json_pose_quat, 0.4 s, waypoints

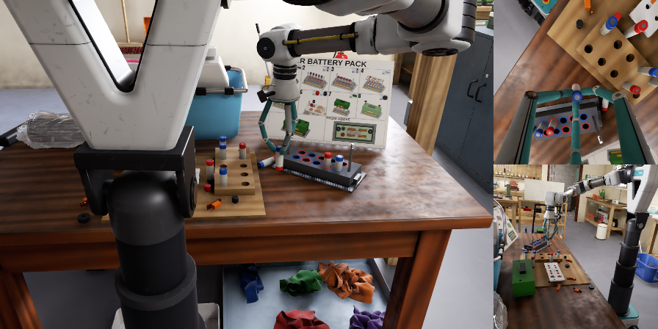R 536 -221 115, -1 1 -100, 96 28 0, 15, tips 0 -12 199, 13 9 199, -11 7 199. Base. Camera -447 -154 596, 88 2 -47, 3 -100 0
{"arm": {"position": [0.536, -0.221, 0.115], "rotation": [0.005, -0.600, -0.800, -0.002], "gripper": 0.015, "thumb": [0.000, -0.012, 0.199], "index": [0.013, 0.009, 0.199], "middle": [-0.011, 0.007, 0.199]}, "base": [0.000, 0.000, 0.000]}

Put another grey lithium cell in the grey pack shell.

{"arm": {"position": [0.590, -0.326, 0.118], "rotation": [0.001, -0.614, -0.789, -0.004], "gripper": 0.011, "thumb": [0.000, 0.005, 0.192], "index": [-0.012, -0.007, 0.188], "middle": [0.015, -0.007, 0.187]}}
